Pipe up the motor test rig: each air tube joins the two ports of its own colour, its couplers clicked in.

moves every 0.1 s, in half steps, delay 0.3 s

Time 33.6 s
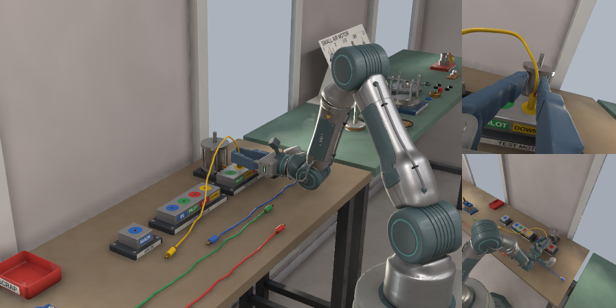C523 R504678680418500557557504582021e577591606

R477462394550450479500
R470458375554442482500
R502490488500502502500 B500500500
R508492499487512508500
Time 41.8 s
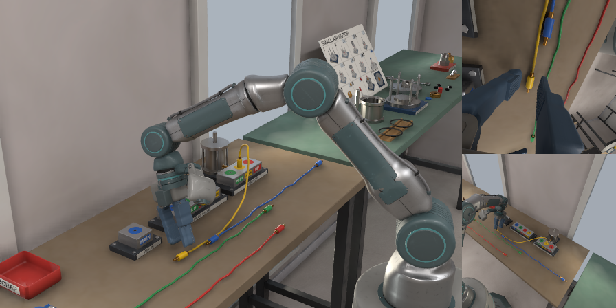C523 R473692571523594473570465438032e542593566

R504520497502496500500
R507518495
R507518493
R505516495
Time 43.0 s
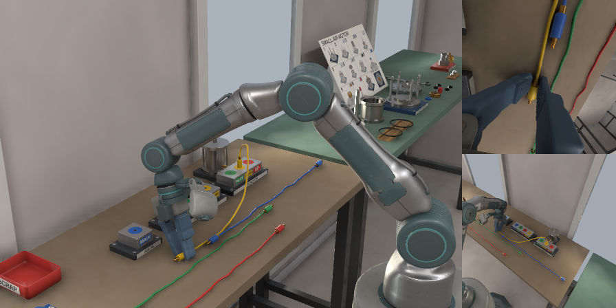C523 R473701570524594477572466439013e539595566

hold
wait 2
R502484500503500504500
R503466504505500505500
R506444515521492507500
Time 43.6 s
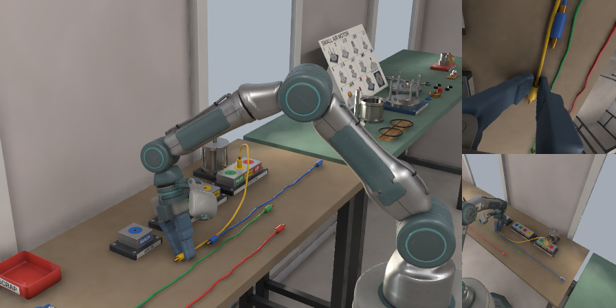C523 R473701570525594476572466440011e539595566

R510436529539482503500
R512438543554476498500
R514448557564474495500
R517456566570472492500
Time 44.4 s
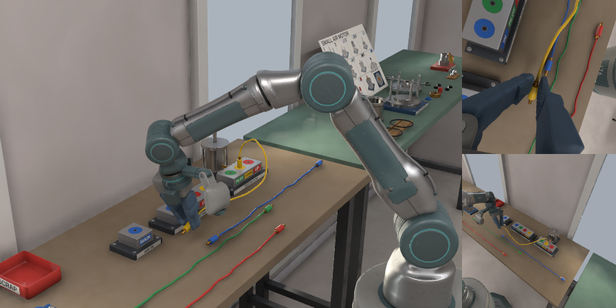C523 R477683586523590537587498450011e548586554

R517468580569466488500
R516470583567464487500
R514472585563460487500
R513476593561456487500
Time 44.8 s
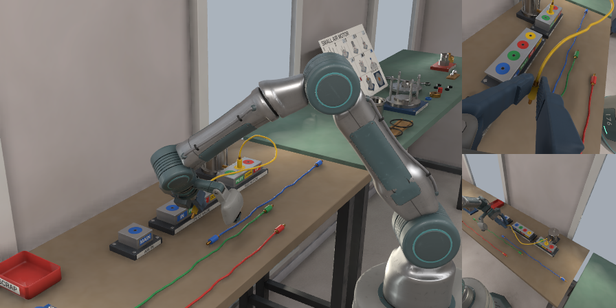C523 R481677601517561577595510472011e549585550

R514480599557452488500
R510488600547454489500
R507494566527470494500
hold
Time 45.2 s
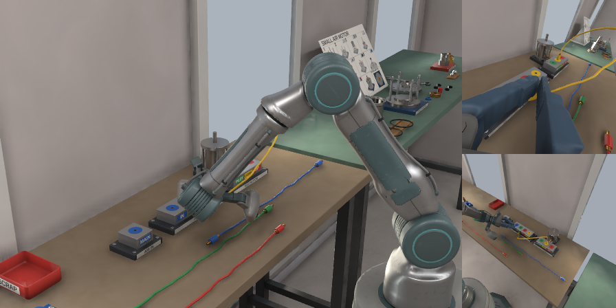C523 R483673620494524597600506505003e548586553

hold
hold
R502498502
R502498500
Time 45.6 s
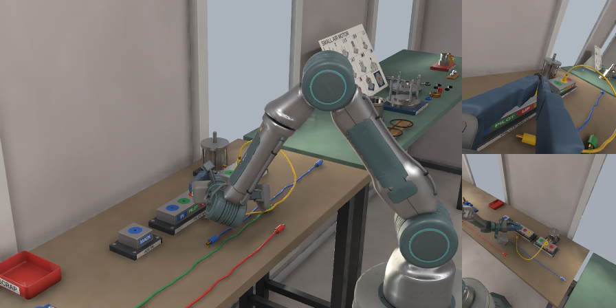C523 R483672628481512597598502519003e548586557

hold
hold
hold
hold
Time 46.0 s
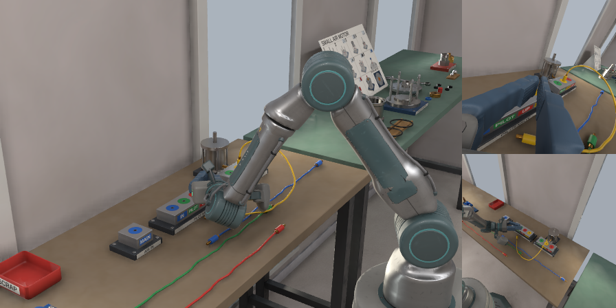C523 R483673628481512597598502519003e548586557

hold
hold
R506492501495510507529
R510486501488524512500
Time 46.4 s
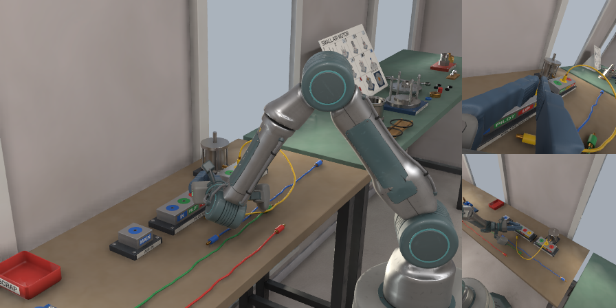C523 R483673628481512597598502519003e548586557

R514486500478540519500
R516492498469550525500
R516498498463554527500
R516502496460552530500
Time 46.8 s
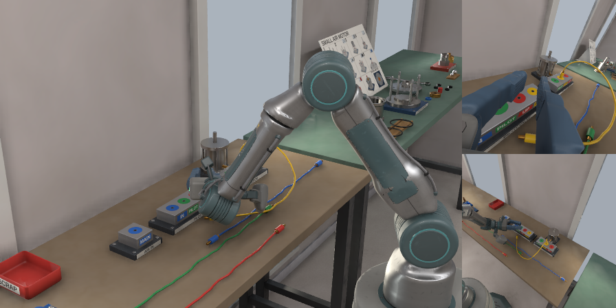C523 R485671628495519598599510503032e548586557

R515504494458550530500
R515506492456548530500
R513506492454546529500
R511508492452544529500
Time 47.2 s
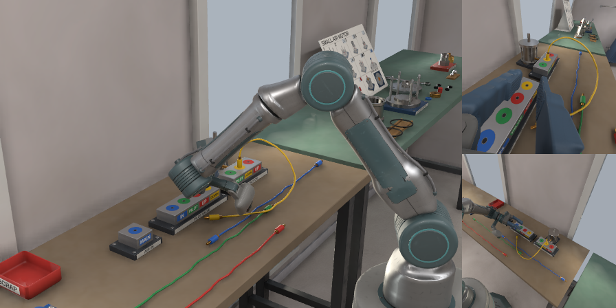C523 R487671627523546586589525463032e549586559

R511508490450544531500
R511508490450542531500
R509508489450540529500
R506508487448540530500
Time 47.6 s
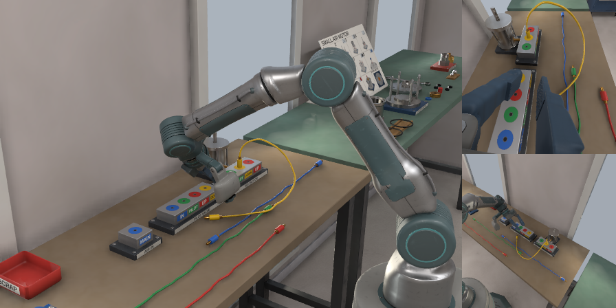C523 R489673625533576556567523429032e551585565

R506508487448540530500
R506508487448538530500
R506512487448538530500
R504514487448538530500
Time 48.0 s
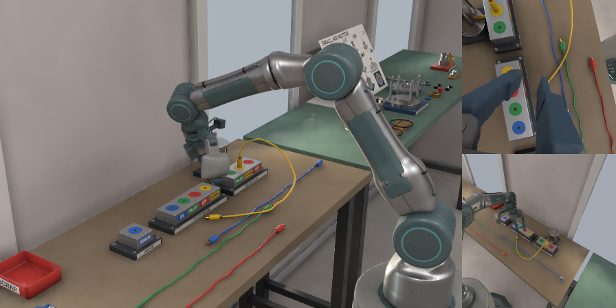C523 R490675623526595515540504408032e555585574

R505518489453534525500
R505520489462526517500
R505524491475516508500
R505524493488506500500
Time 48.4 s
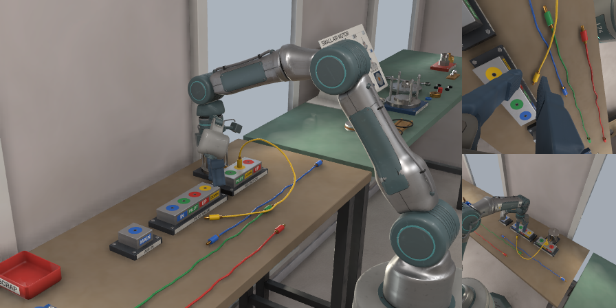C523 R491678621506597477517476405032e560586583

R503516495
hold
hold
hold
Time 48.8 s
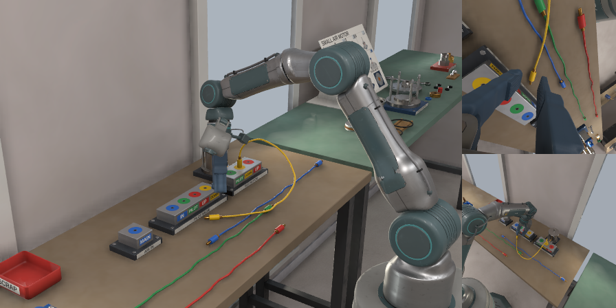C523 R491683620502594465511465407032e559588587

hold
hold
R499498496
hold
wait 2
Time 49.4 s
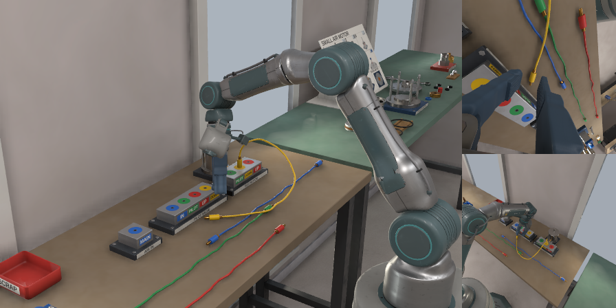C523 R491683620502594465512465407032e559588587

R501514492500500500489
R502534488
R501552482
R501556480
R501550480
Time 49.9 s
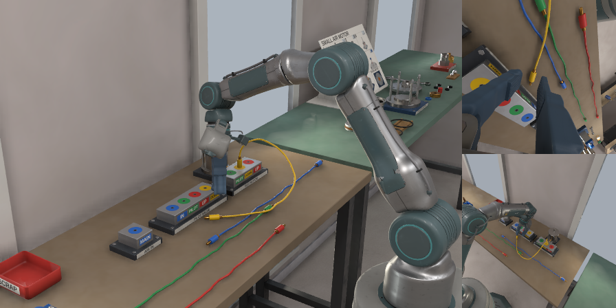C523 R491685619502594465512465407029e558588587

R500540484500500502500
R500528488
R502522488
R503516492
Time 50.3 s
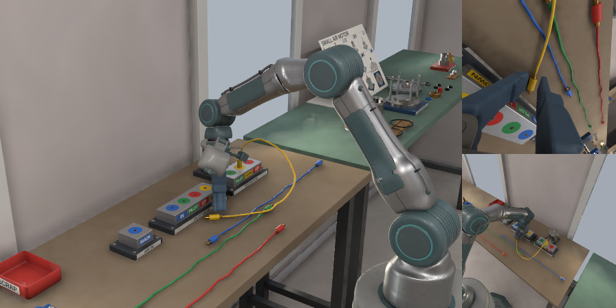C523 R491696616502594465512465407021e556590588

R501512496502500500494
hold
R501510494500500500491
hold
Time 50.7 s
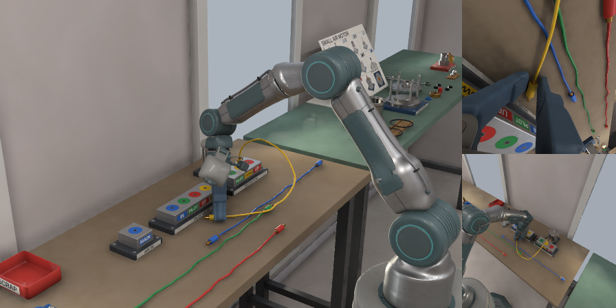C523 R491700615501594466512466407020e555590588

R501504494498500500494
hold
hold
hold
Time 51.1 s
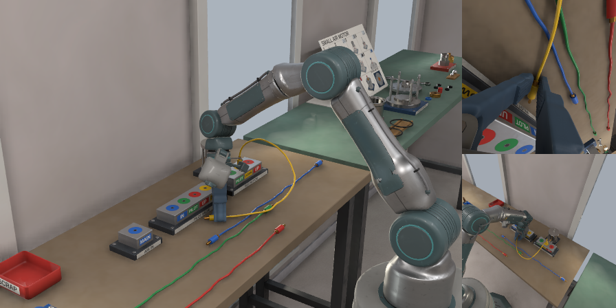C523 R491701615502594466512466407012e555591588

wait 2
R501486496503500504500
R499464496505500507500
R500430500515492508500
R503408506527484502500
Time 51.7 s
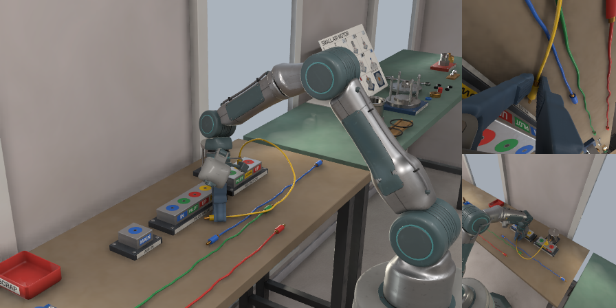C523 R491700615502594466512466407011e555590588

R502404512544472494500
R501414518554462484500
R499428522561458477500
R500438526563460473500
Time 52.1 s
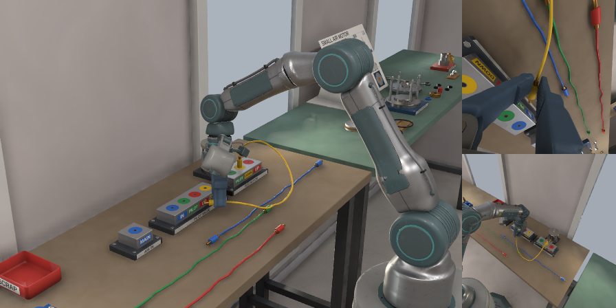C523 R491685616502599483523483404011e562583579

R502448528563462471500
R500456528562462469500
R498464529562462467500
R496468527562460467500
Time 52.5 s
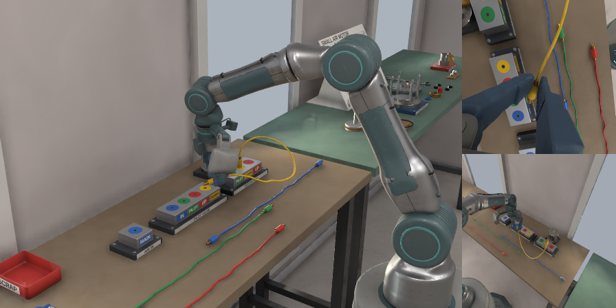C523 R491672621517595527549516414011e562580568

R496472527562460467500
R494474527560460467500
R492480529558458466500
R490484530556456466500
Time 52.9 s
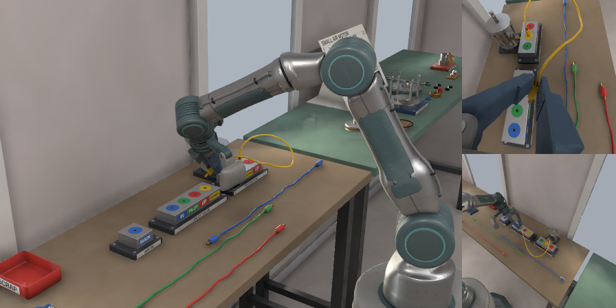C523 R490666627522569569575533443011e559580561

R488490528554454466500
R486496528552452468500
R482508531550448467500
R480518533544446470500
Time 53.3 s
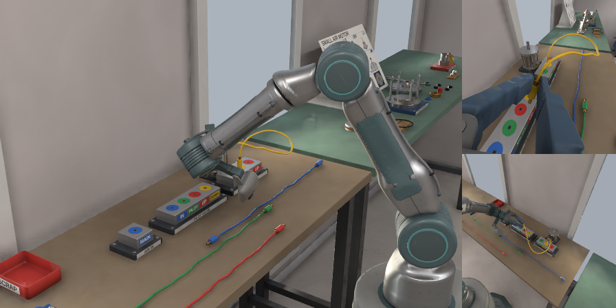C523 R488663633508533594594528482011e555582558

R481534535533454473500
R483544535521464479500
R488542530510482486500
R493530521
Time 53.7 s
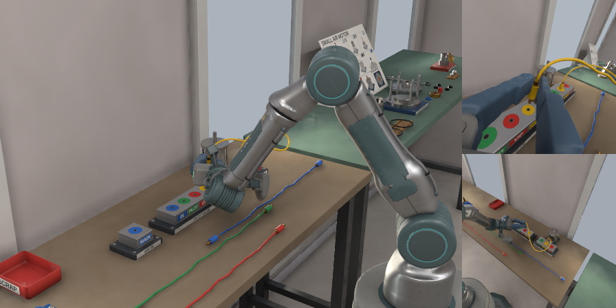C523 R484667639478505597597508522011e550586563

R497512510
hold
hold
hold
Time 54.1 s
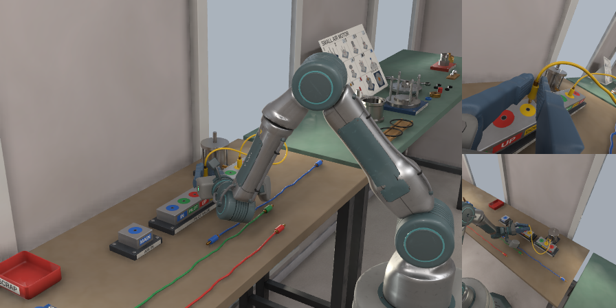C523 R482674644470503595595500530011e545590568

hold
hold
hold
hold
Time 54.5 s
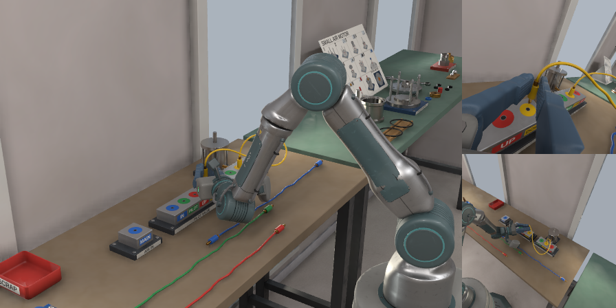C523 R482674644470503595595501530011e546590568

R502476498502500502500
R500454498503502504500
R496430499501510494500
R494418499497518480500
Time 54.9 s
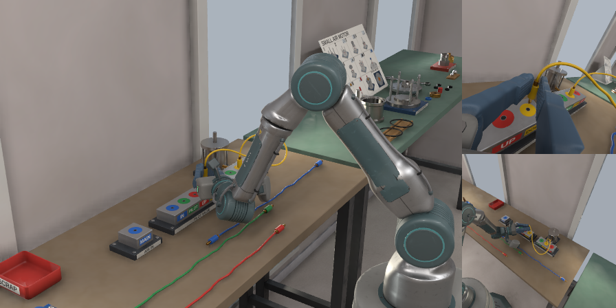C523 R482673644470502595595501530011e546589568

R490416499489522465500
R488422500480522458500
R481430497470514456500
R477432495464504459500
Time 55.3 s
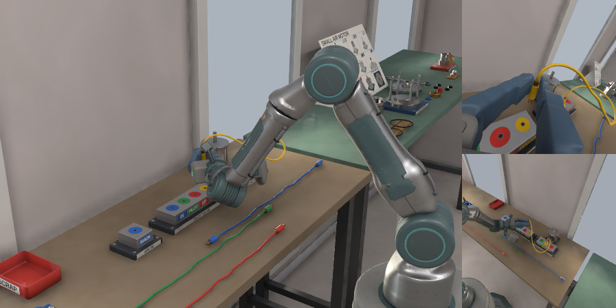C523 R481658644481507598597489520011e554583564

R471426494461492465500
R465420495462484471500
R461420495471482484500
R463428495483484494500
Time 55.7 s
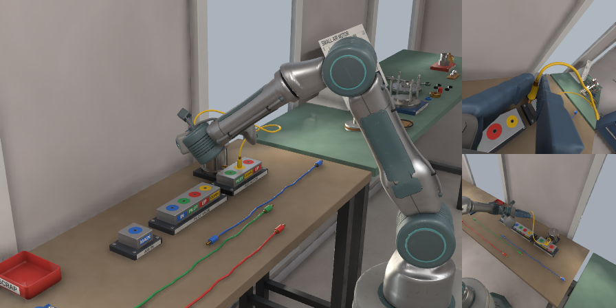C523 R475645644491534594592466521011e562579561

R473450496494488501500
R486466498501494504500
R496484499
R500492498
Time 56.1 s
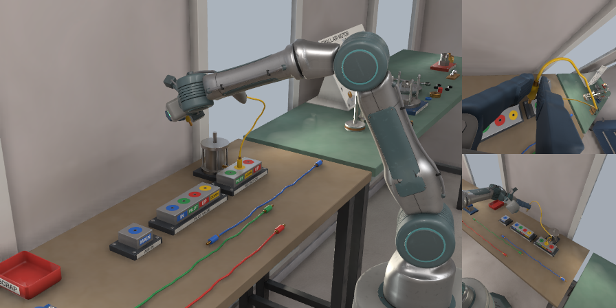C523 R468631643484548586586464536011e566577561

hold
hold
hold
hold
